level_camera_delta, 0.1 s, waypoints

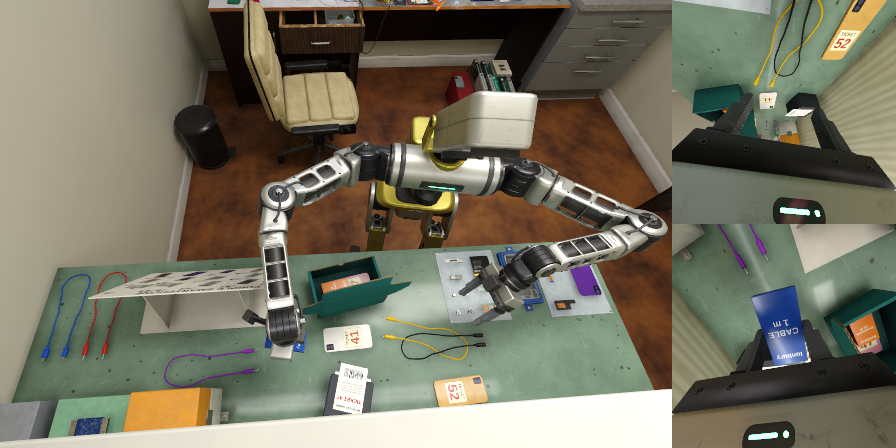R -102 873 122, -7 100 0, 12 1 99, 49. L 383 864 207, -53 78 -32, 9 -32 -94, 82. Base. Camera 1056, 2 89 46, 100 -3 0

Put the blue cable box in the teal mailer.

R525424605501430500497 L500500499 B500500500
